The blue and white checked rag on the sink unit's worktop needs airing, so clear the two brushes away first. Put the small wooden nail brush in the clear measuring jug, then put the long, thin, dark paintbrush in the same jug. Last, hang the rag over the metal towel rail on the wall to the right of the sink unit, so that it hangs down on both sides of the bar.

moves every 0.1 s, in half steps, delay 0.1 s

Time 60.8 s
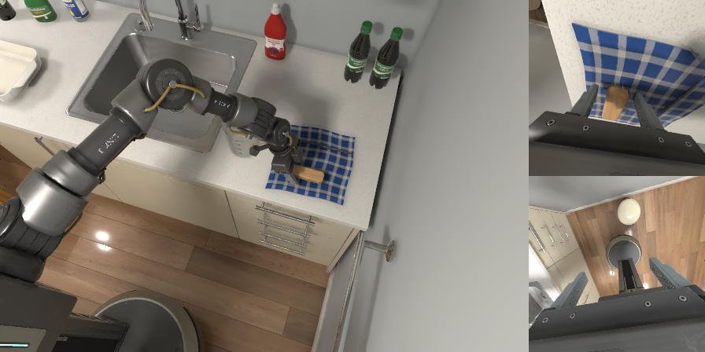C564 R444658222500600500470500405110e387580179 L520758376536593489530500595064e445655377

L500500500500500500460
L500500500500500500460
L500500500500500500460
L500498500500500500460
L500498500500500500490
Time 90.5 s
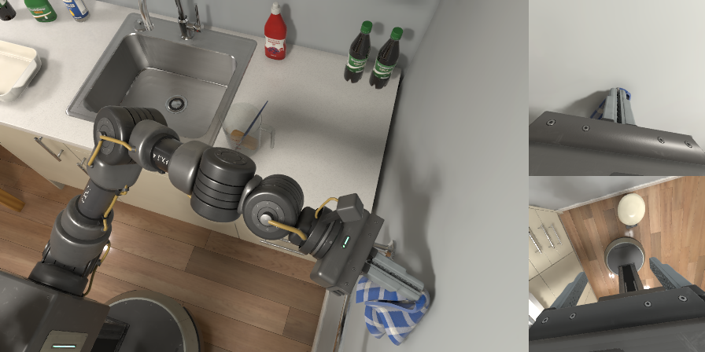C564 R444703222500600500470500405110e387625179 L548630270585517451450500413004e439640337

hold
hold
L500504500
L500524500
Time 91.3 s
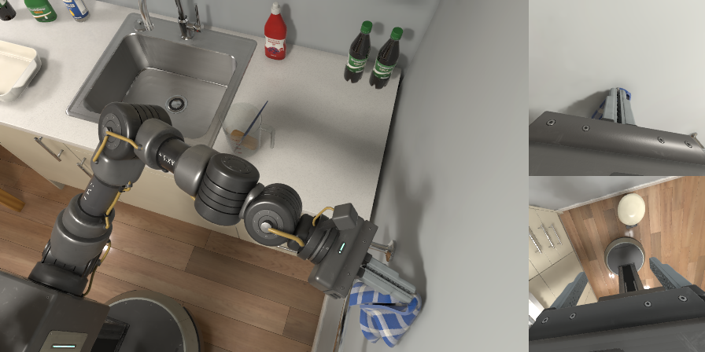C564 R444703222500600500470500405110e387625179 L548639271586517451451500413004e440642341

L500572497
L500572497
L498572499
L497572500e515530523
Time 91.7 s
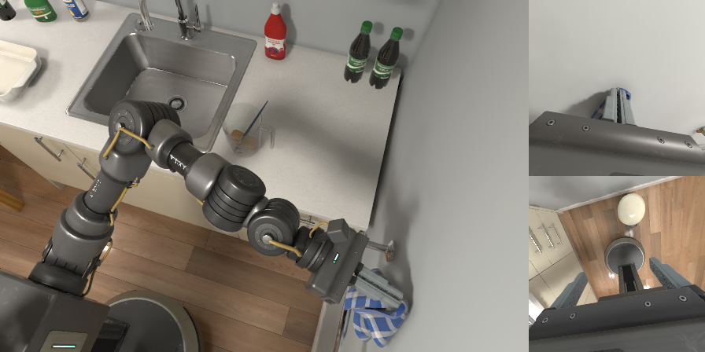C564 R444703221500600500470500405110e387625179 L548653270586517451451500413004e442647346

L493570502e513530525
L480564504e505528528
L467556508e494522534
L450544512e483520541
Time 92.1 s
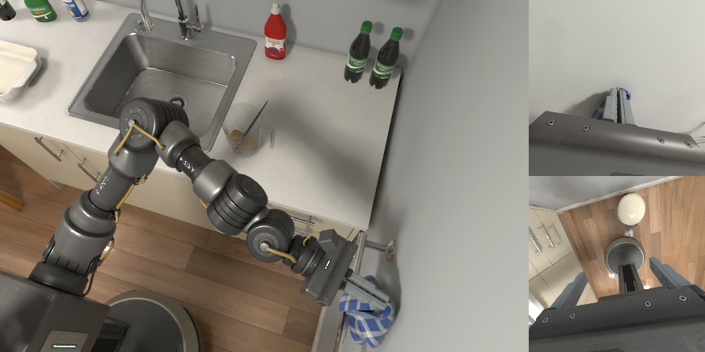C564 R444703222500600500470500405110e387625179 L546667271586517451450500413004e444652351

L440532517e475516544
L438530520e472516545
L439532519e474518543
L443540517e477522539
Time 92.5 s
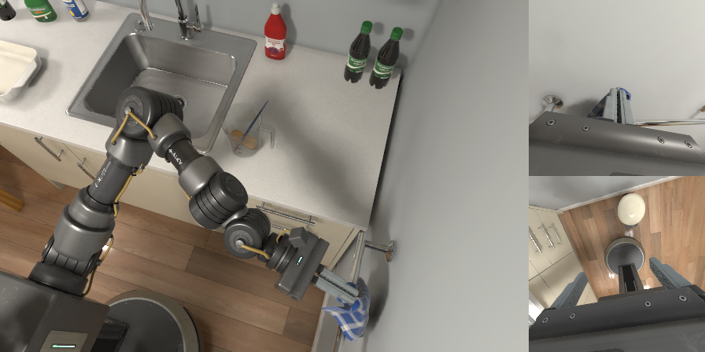C564 R444703222500600500470500405110e387625179 L535674274586517451450500413004e440656359

L447546515e482526537
L454552513e489532535
L458554512e494536532
L465562510
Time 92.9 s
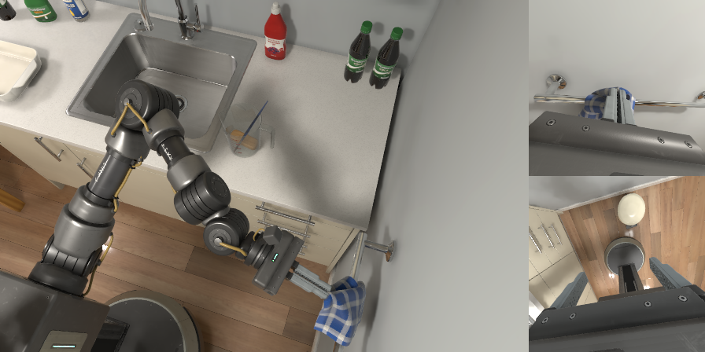C564 R444703222500600500470500405110e387624179 L525683277586517451450500413004e436660367

L475566508
L486568504
L497570500
L511570496
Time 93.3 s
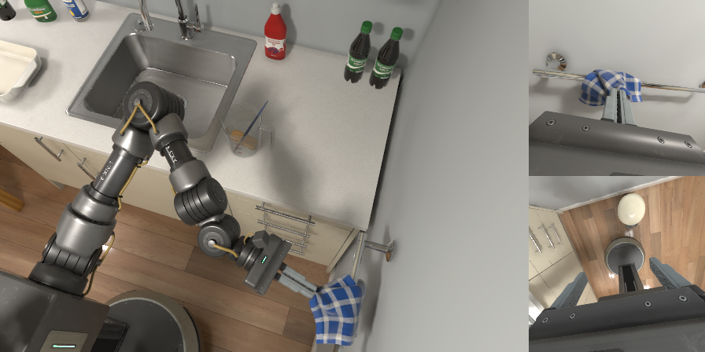C564 R444703222500600500470500405110e387625179 L521695279586517451451500413004e437668371

L519568493
L523560491501500498500
L522550493
L514528496
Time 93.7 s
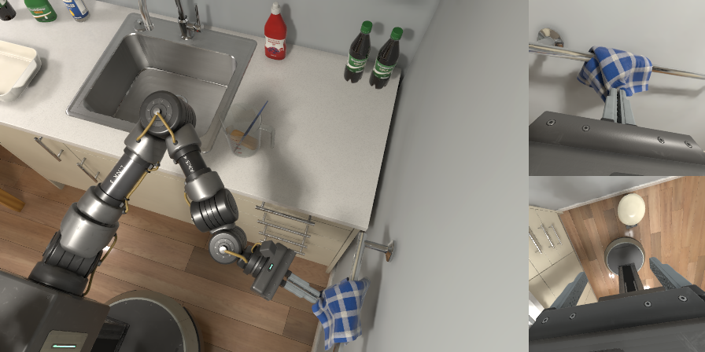C564 R444703222500600500470500405110e387625179 L524708278586517452451500413004e443675371

L506510500
hold
hold
L498500499
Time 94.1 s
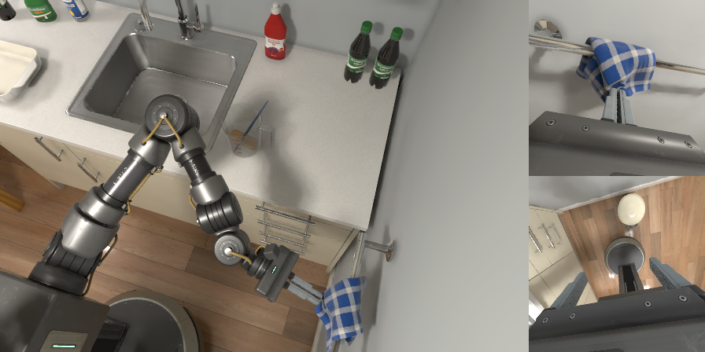C564 R444703222500600500470500405110e387625179 L526711278586517452451500413004e445677370

hold
L500500497
hold
hold
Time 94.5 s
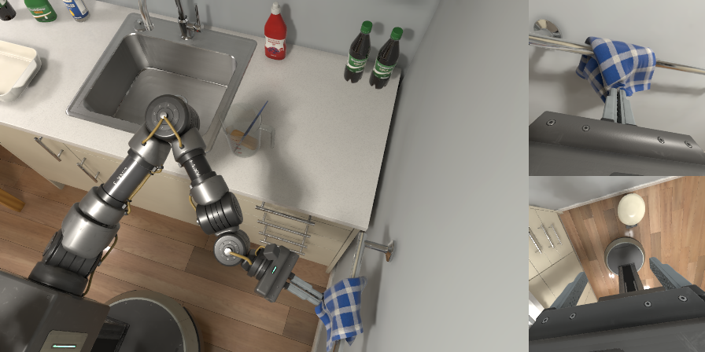C564 R444703222500600500470500405110e387625179 L526711277586517451451500413004e445677370

hold
L498500499
L498500499500500500537
hold
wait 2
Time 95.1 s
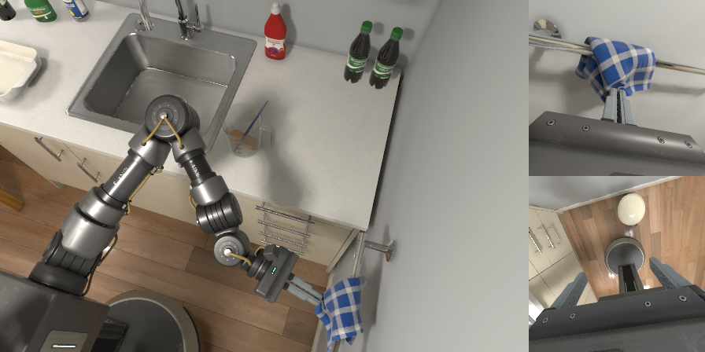C564 R444703222500600500470500405110e387625179 L526711277586517452451500413006e445677370

hold
hold
hold
L482494508
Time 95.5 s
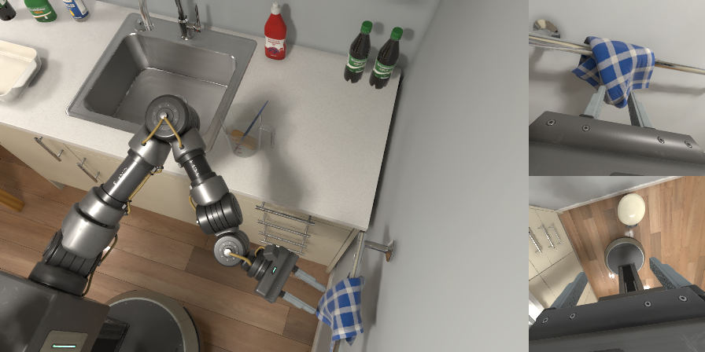C564 R444703222500600500470500405110e387625179 L526711277586517452451500413041e445677370

L458486522499500502500
L430476535
L417472542
L422474539502502501500e436532553
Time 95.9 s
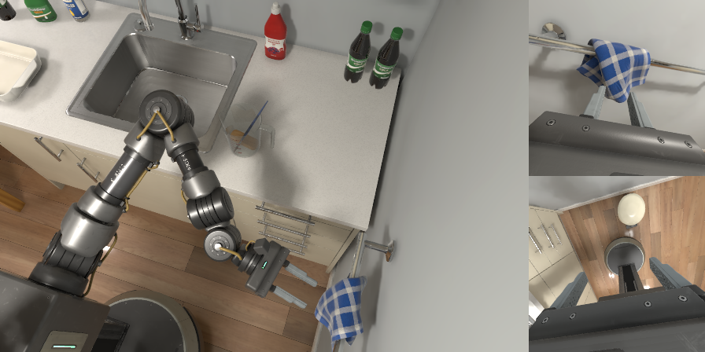C564 R444703221500600500470500405110e387625179 L519708281586517451451500413041e439678375

L436480532
L459488520
L481494510
hold
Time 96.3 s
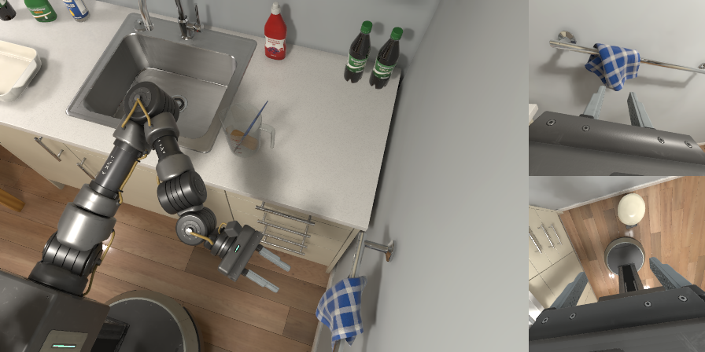C564 R444703222500600500470500405110e387625179 L506704287585518450450500414041e429684384

hold
hold
hold
L500500500
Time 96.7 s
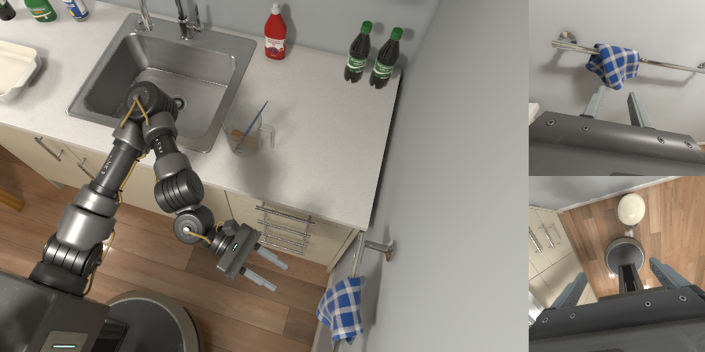C564 R444703221500600500470500405110e387625179 L505704288585518451450500413041e428684384

hold
L499498502
hold
hold
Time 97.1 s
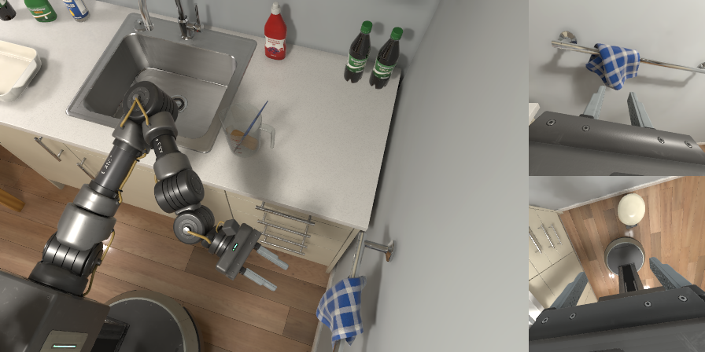C564 R444703222500600500470500405110e387625179 L505704288585518451450500413041e428685384

hold
hold
hold
hold
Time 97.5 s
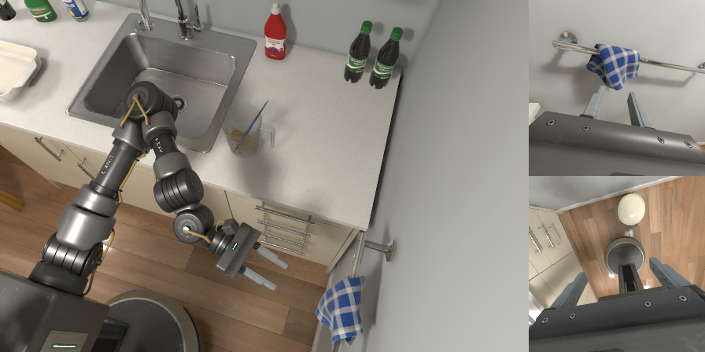C564 R444703222500600500470500405110e387625179 L505704288585518451450500413041e428685384

hold
hold
hold
hold
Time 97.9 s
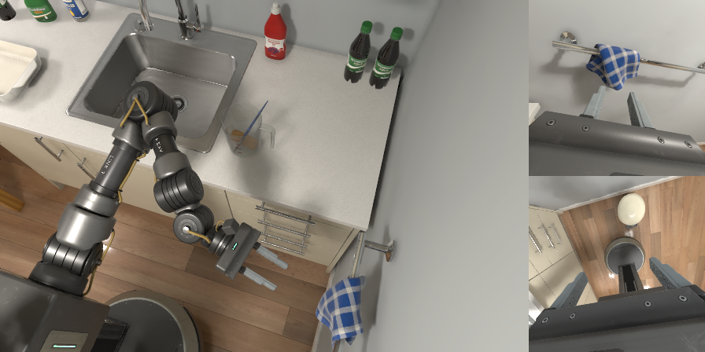C564 R444703222500600500470500405110e387625179 L505704288585518451450500413041e428685384

done
